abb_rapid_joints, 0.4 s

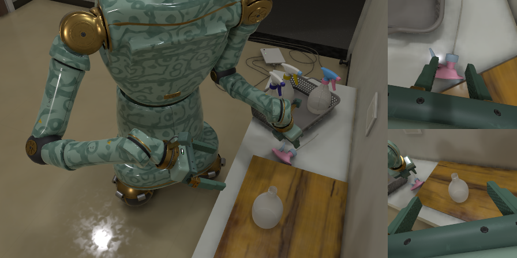R joints 51 35 -39 124 -129 63 -42, 538 -18 280, 22 86 -47, 97 -25 0, 110. L joints 8 -5 8 124 12 -123 -52, 377 367 76, -6 48 -88, 98 17 3, 46. Torso joints 20. Camera 1040 -292 959, -66 28 -69, 38 92 1
T_ROB_R: MoveAbsJ [51.1,35.3,-39.4,123.6,-128.9,63.0,-42.2], vmax, fine, tool0;
T_ROB_R: g_MoveTo 110.0;
T_ROB_L: MoveAbsJ [7.6,-4.6,8.1,124.1,12.0,-122.8,-52.0], vmax, fine, tool0;
T_ROB_L: g_MoveTo 45.6;
Set_torso [19.8];

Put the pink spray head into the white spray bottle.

T_ROB_L: MoveAbsJ [8.1,1.2,5.5,111.7,8.4,-111.4,-48.4], vmax, fine, tool0;
